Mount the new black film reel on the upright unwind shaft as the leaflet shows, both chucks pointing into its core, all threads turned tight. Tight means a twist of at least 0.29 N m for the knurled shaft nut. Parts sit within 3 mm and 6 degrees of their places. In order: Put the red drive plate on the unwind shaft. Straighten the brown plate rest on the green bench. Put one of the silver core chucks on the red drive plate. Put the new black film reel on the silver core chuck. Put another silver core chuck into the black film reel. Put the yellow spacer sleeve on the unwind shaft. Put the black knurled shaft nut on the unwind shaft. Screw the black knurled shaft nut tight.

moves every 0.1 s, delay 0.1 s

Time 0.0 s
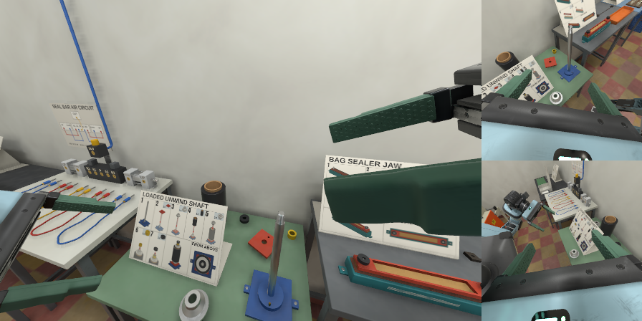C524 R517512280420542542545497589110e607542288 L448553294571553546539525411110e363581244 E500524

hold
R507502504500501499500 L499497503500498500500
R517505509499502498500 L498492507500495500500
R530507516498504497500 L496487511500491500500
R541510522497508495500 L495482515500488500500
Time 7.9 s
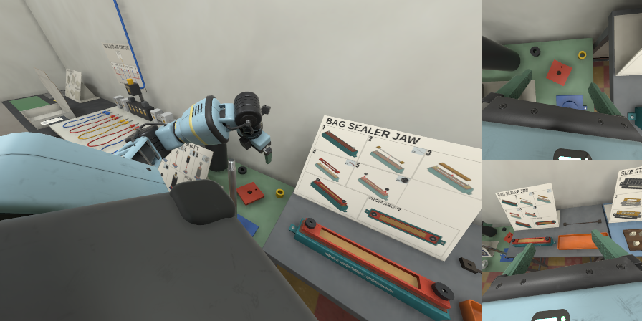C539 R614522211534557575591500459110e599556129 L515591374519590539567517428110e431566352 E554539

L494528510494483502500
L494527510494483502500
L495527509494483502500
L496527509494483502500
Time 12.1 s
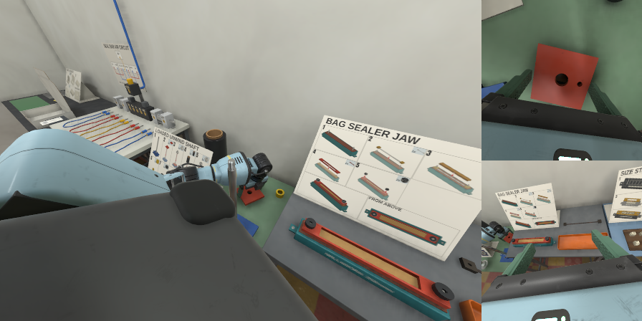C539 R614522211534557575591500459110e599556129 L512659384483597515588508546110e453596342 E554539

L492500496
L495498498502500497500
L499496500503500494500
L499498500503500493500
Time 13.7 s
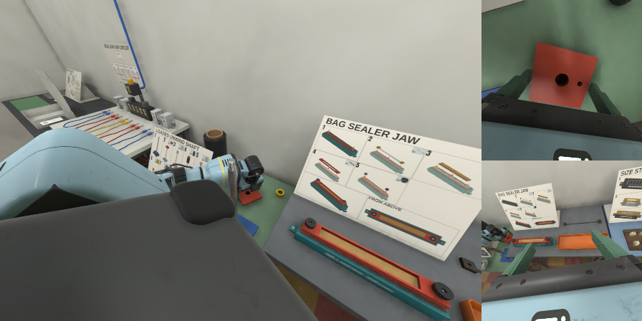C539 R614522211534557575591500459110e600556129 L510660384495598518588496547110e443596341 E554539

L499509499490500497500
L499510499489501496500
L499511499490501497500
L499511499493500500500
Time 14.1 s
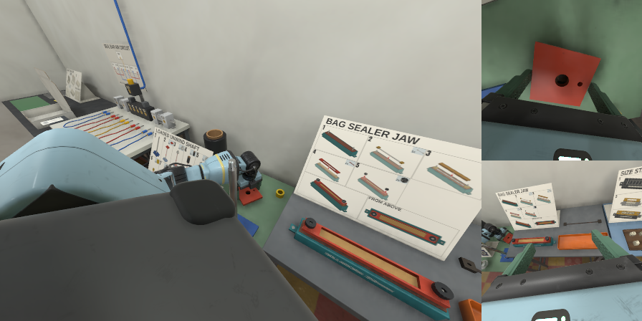C539 R614522211534557575591500459110e600556129 L510661384502600505589496546110e444595342 E554539

hold
hold
hold
L498513499
L498516499
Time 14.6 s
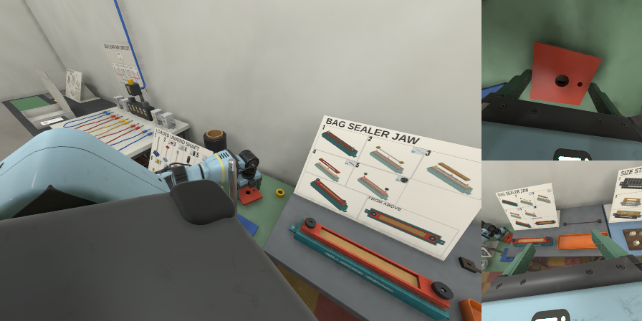C539 R614522211534557575591500459110e600556130 L510661384504600502588496547110e444595342 E554539

hold
hold
L498516498
hold
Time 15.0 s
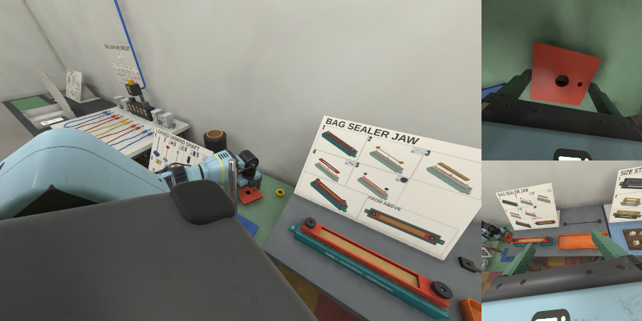C539 R614522211534557575591500459110e600556130 L511661385505600502588495547110e444595342 E554539

L498516498498500504486
hold
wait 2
L498515498498501505500
L502513499498508505500
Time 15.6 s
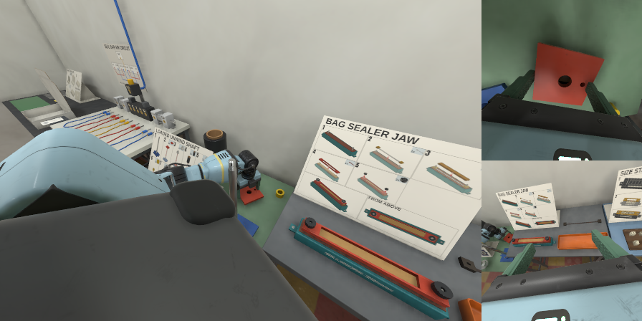C539 R614522211534557575591500459110e600556130 L511661385505600503588494547099e444595342 E554539

L506511500498517505507
L505510499498528504500
L502510497498537504500
L499510496499541504500
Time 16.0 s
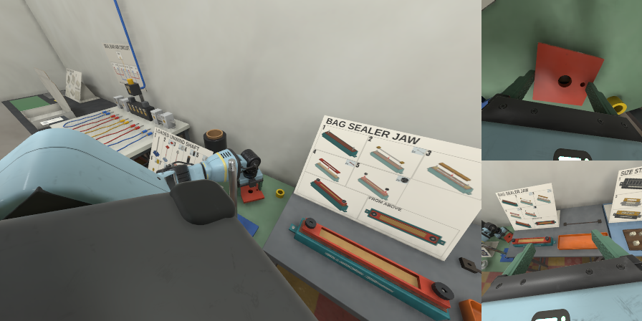C539 R614522211534557575591500459110e600556129 L513661386504600502597495524098e446594343 E554539

L497510495499543504500
L495510496500543505500
L495510497500543505500
L495511496500544505500
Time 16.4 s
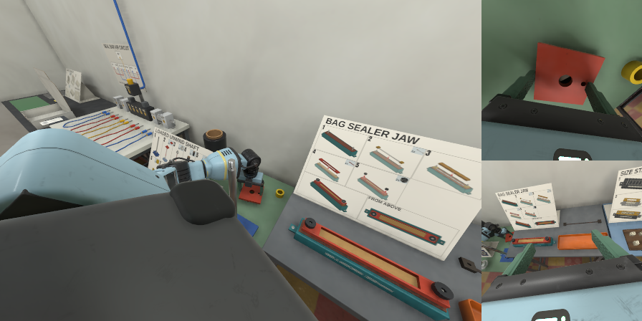C539 R614522211534557575591500459110e599556129 L513660386505600501593496464096e446592345 E554539

L495512496500541505500
L494514497501533505500
L493517498501524504500
L492518498501513504500
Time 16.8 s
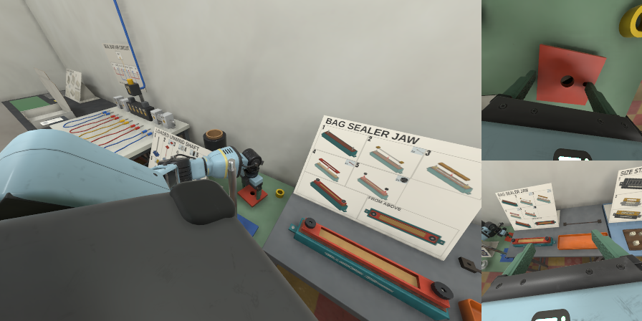C539 R614522211534557575591500459110e599556129 L514660385505600500559497419096e447589346 E554539

hold
hold
L491510498
L491502498
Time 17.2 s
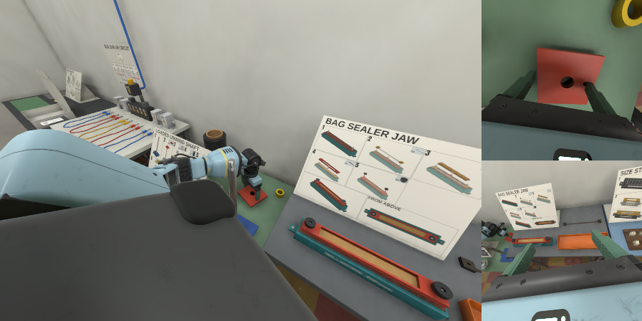C539 R614522211534557575591500459110e599556130 L514661385507600498551495414096e447589347 E554539

L497489500502501502500
L504477501501500498500
L504473500502500495500
L500478498504501494500
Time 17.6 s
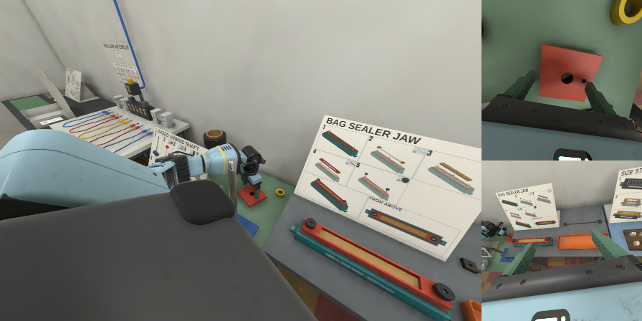C539 R614521211534557575591500459110e600555129 L514655384506600499551496414096e445587347 E554539

L497488498507502490500
L496496498509502486500
L496500497510501484500e463492493
L497499496510500484500
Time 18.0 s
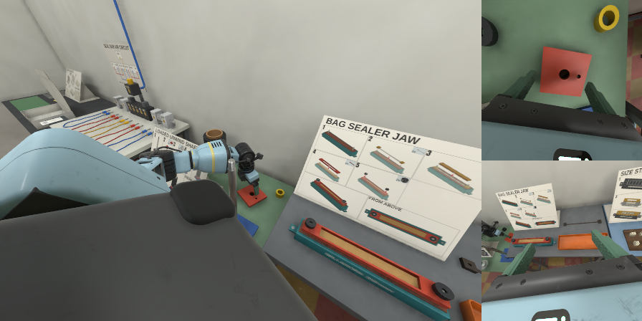C539 R614522211534557575591500459110e599555129 L513649383521597508548497412096e432582347 E554539

L496500495510500484500
L496499496510499484500
L496500496510499484500
L496500496510499484500
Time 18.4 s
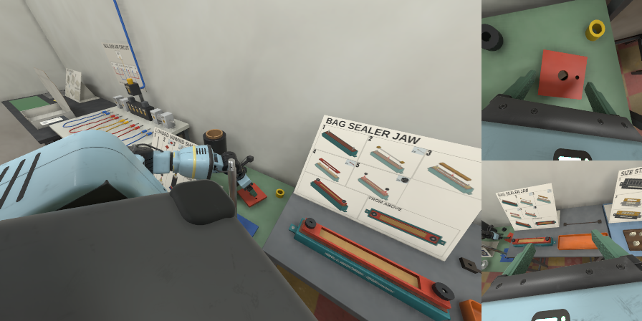C539 R614521211534557575591500459110e599555129 L511649381543587523549498413096e418577344 E554539

L496500494510498484500
L497500492510497484500
L497501491509496485500e478534467
L494502492509494487500e479550452
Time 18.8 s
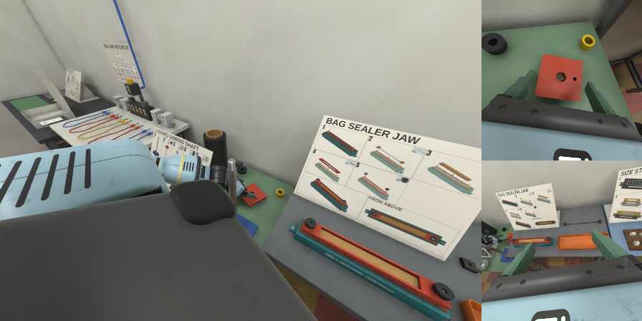C539 R614522211534557575591500459110e599555129 L510648379562570536551499414096e409576338 E554539

L492504495507493492500e486546453
L494504498504494497500e495533466
Le500519482
L500502499
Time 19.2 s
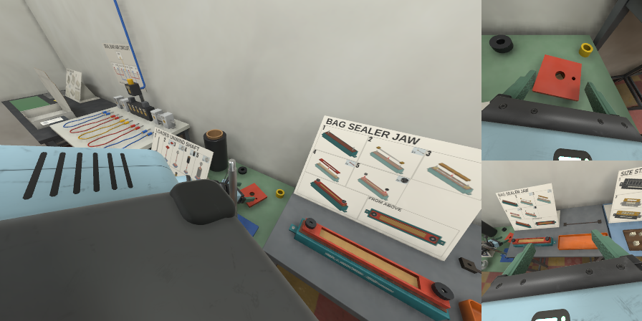C539 R614522211534557575591500459110e600556129 L508649377566558548558500419096e404594321 E554539

hold
hold
L505503504501501501514e506506501
L512507508502502502500e513512501
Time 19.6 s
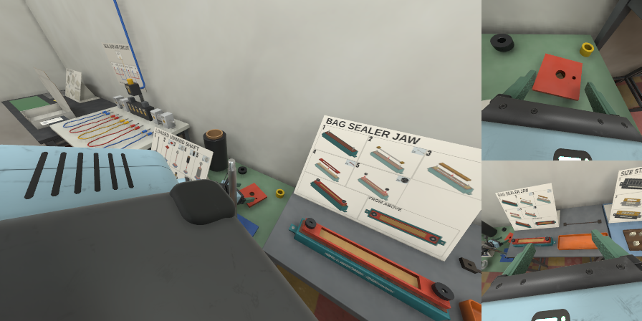C539 R614522211534557575591500459110e599555129 L507649376566557549559501419096e404595319 E554539

L517509510503503502500e519516502
L518510511504503503500e521516502
L515509509503502503500e518513502
L511505506502502502500e513508501
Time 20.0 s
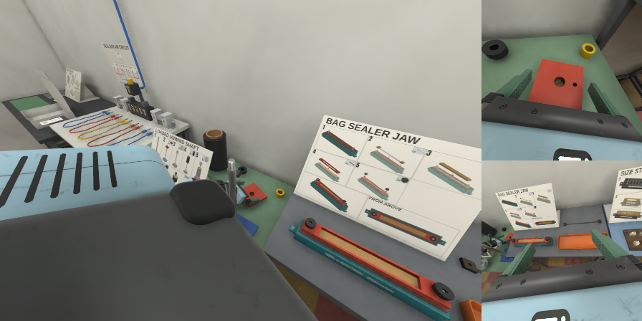C539 R614522211534557575591500459110e599555129 L514653380566557549556506417110e411601320 E554539

L506503502e507504500
Le502501500
L500501500
hold
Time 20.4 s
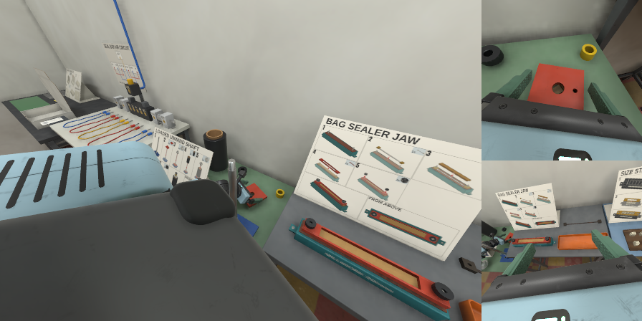C539 R614522211534557575591500459110e599556129 L517654382566558549554509416110e415604321 E554539

hold
L499502500500500498500
L498504501500500497500e499505494
L498508500e501507493
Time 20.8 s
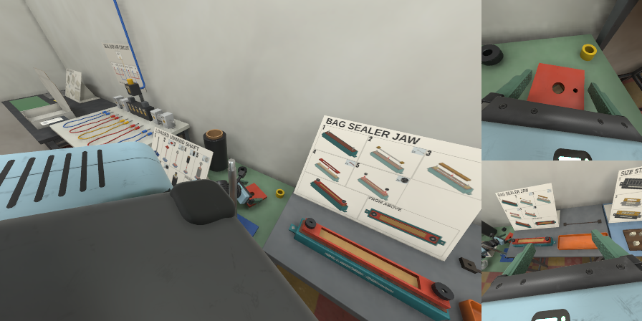C539 R614522211534557575591500459110e599556129 L517655382567556549554508416110e414604320 E554539

L500509500e503507494
L500506501e503505496
L499502502e501503497
L498501502499500499500e500501498
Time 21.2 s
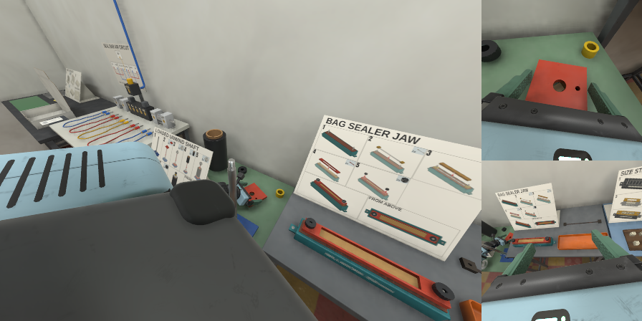C539 R614522211534557575591500459110e599555129 L517657383567556549554508416110e415606318 E554539

L498502501498500499500e500500499
L499502501497500498500e500498502
L499503501496500498500
L500504501496500498500
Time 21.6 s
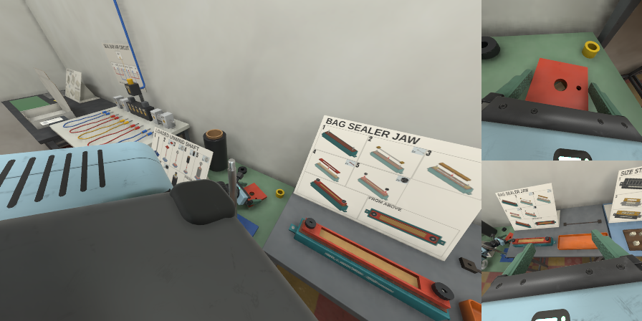C539 R614522211534557575591500459110e599556129 L516658383569556547554503416110e415607318 E554539

L499506501497500498500
L499510500497500499500
L499511500
L500510500
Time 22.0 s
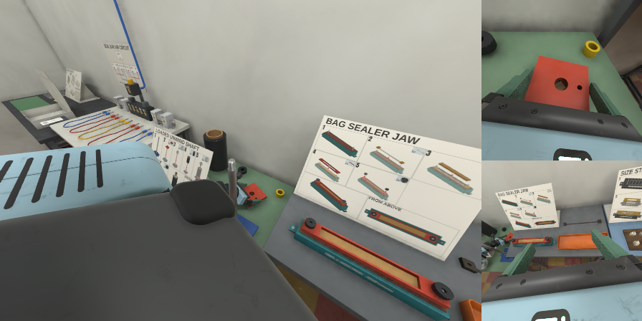C539 R614522211534557575591500459110e599556129 L516660384570556544554498416110e415605320 E554539

L500510500
hold
hold
hold
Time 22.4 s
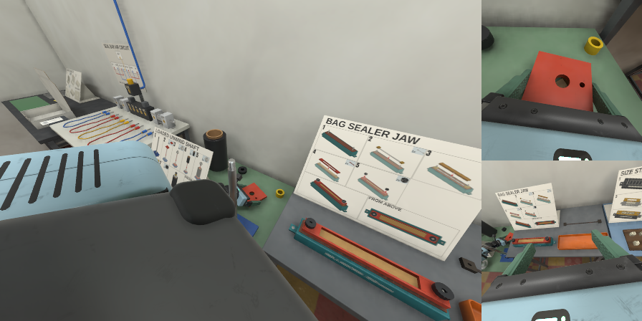C539 R614522211534557575591500459110e599556129 L516663384570556544554498416110e416606320 E554539

L500501499500500500490
L500501499500500500486
hold
hold
L500494500
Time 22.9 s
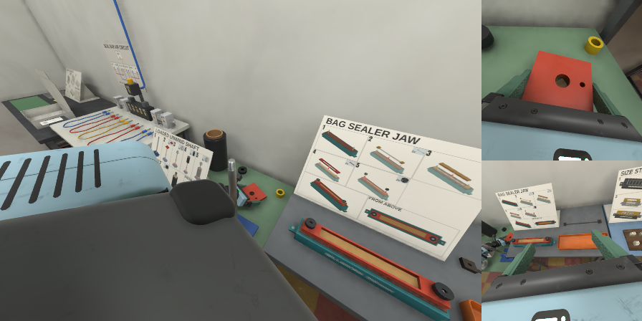C539 R614522211534557575591500459110e599555129 L516663384570556544554498416110e416606320 E554539

L500483501
L503469501501502499500
L508460497501506499500
L513455493500511499500
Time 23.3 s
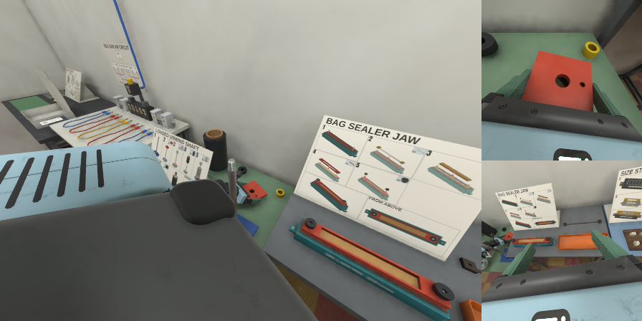C539 R614522211534557575591500459110e599555129 L516656383571556543553498415110e414603321 E554539

L517451489500515499500e492448540
L516450487501517500500
L513451486501517500500
L509454487500516500500
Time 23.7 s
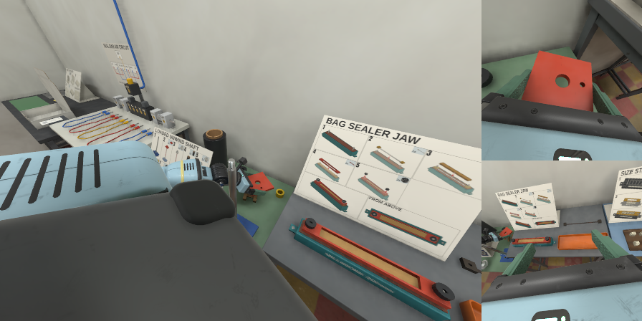C539 R614522211534557575591500459110e599555129 L522636379578556529535499406110e410583335 E554539

L503461490500513500500
L500466493500511499500
L500469493500511499500
L499470493500511500500
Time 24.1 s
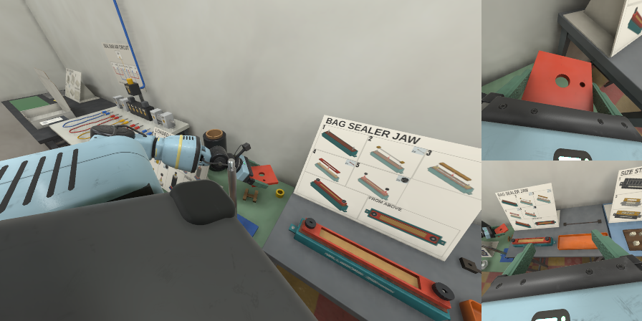C539 R614522211534557575591500459110e599555129 L524620374582556512515499401110e411560344 E554539

L497471492500511500500
L497471492500510499500
L496469492500511499500
L491461490500514499500
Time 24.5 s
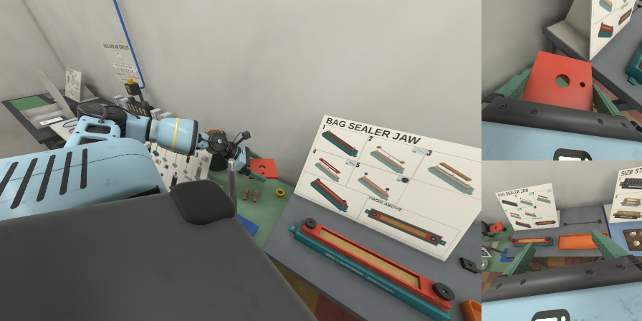C539 R614522211534557575591500459110e599555129 L523607370583556499499499400110e411546346 E554539

L485453489500517499500
L481450489500518500500
L478450489500518500500
L474452489500517500500
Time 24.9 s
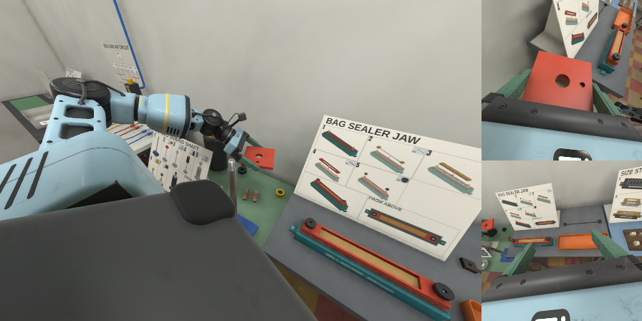C539 R614522211534557575591500459110e599555129 L517589366580556479475500403110e409532343 E554539

L471453490500516499500
L468455491500515500500
L469460489500513500500
L474474475500509500500
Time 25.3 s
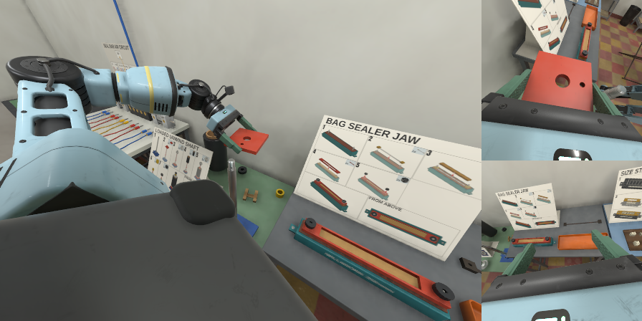C539 R614522211534557575591500459110e599555129 L504568361573556461453501412110e404522337 E554539

L481489462499505500500
L486498455
L488500455
L490501465
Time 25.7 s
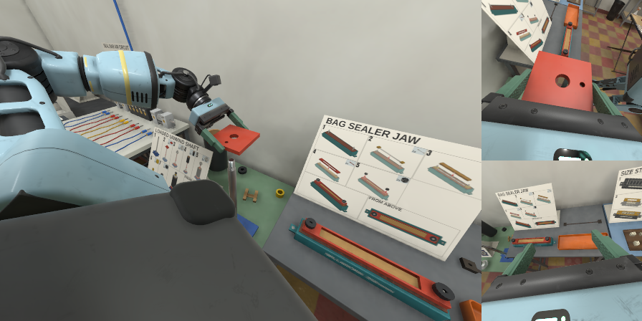C539 R614522211534557575591500459110e599555129 L496562347570556455445500416110e398514326 E554539

L494501477
L497501489
hold
hold
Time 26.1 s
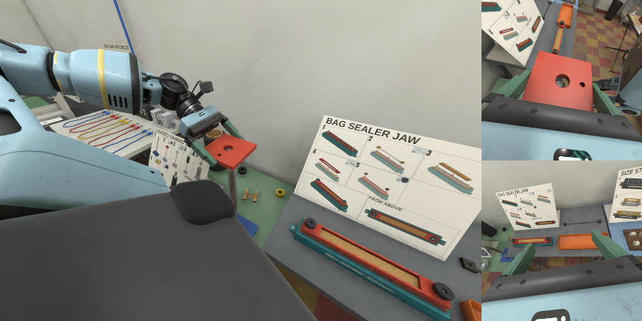C539 R614522211534557575591500459110e599555129 L493562336570556454445500416110e394510318 E554539

hold
L504507497500501500500
L507515495500502500500e505502509
L505519496
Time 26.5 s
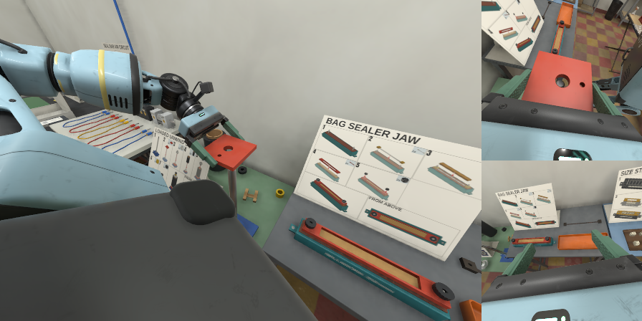C539 R614522211534557575591500459110e599555129 L493563335569556454445500417110e394511319 E554539

L501520499
L500523500
L499527500
L499533500
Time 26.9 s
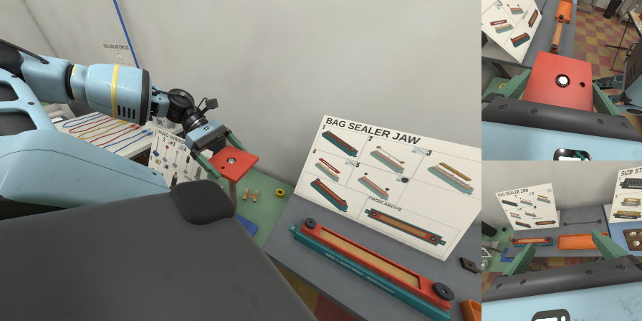C539 R614522211534557575591500459110e599555129 L495573334569556453444500417110e396513323 E554539

L500538500
L500546501
L499551501
L499555501
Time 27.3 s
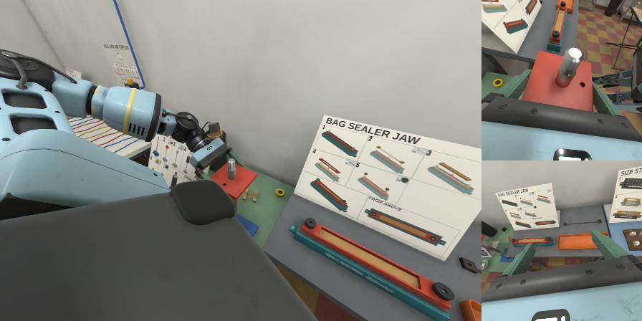C539 R614522211534557575591500459110e599555129 L495590334569555453444500417110e397521330 E554539

L499555500
L499555500
L499555500
L499554500
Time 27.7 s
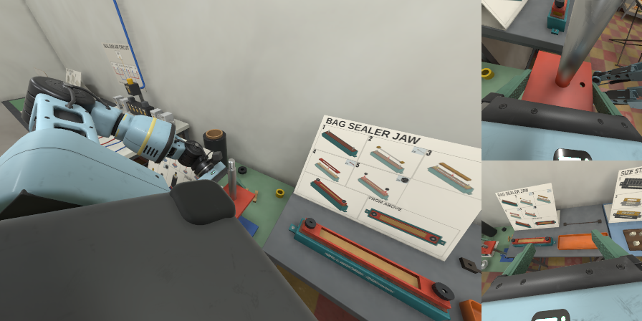C539 R614522211534557575591500459110e599555129 L495615334569555453444500417110e402534338 E554539

L498554501
L498554501
L498553500
L498546500
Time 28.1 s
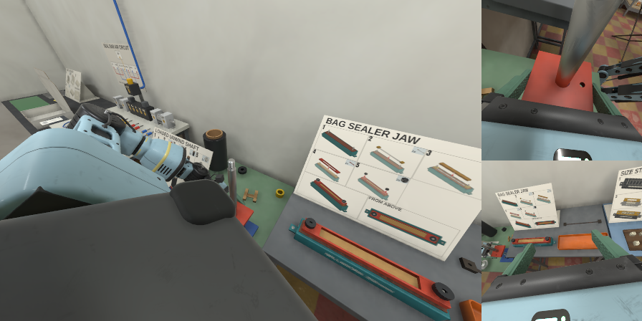C539 R614522211534557575591500459110e599555129 L495639334569555453444500417110e408551344 E554539

L498537500
L498525500
L498516500
L498511500
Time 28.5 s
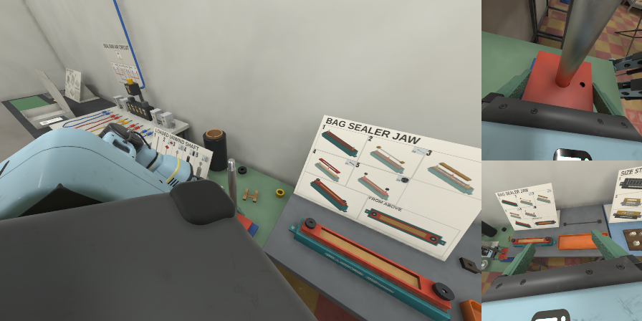C539 R614522211534557575591500459110e599555129 L495656334569555453444500417110e413563345 E554539

L498509500
L498505500
hold
hold
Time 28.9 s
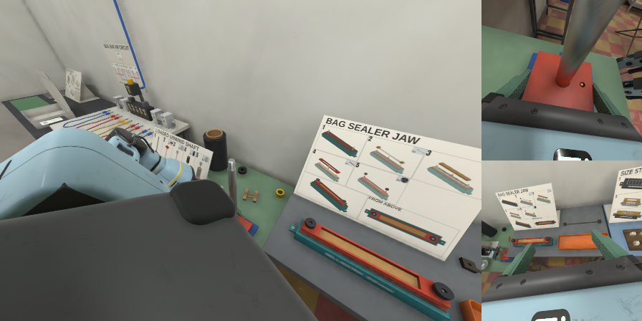C539 R614522211534557575591500459110e599555129 L495659335569555453444499417110e414566345 E554539

hold
L500500501500500500500
hold
hold
hold
L500499500
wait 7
L500500500500500500510
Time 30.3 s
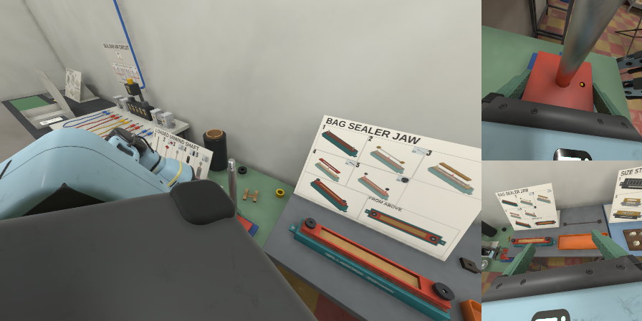C539 R614522211534557575591500459110e599555129 L495659334569555453444499417110e414566345 E554539

hold
hold
L498499501
L496498502
L495498503501500500500
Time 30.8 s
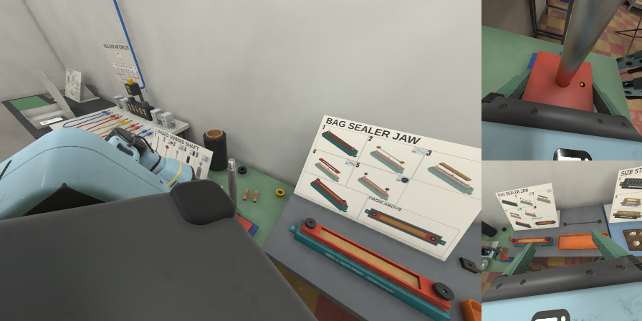C539 R614522211534557575591500459110e599555129 L495659334569555453444499417110e414566345 E554539

L494498503
L494497503
L493496504
L493495504
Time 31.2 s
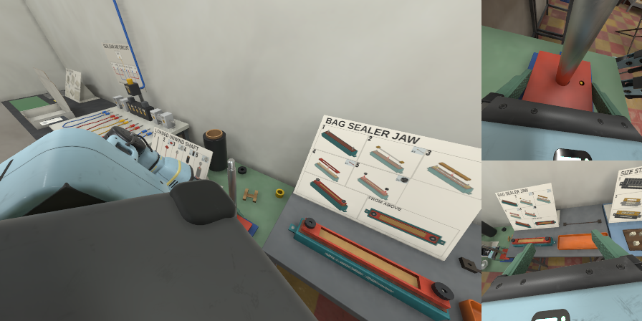C539 R614522211534557575591500459110e599555129 L494658335569556453444500417110e413565345 E554539

L493495504
L493495504
L494495503
L494495503
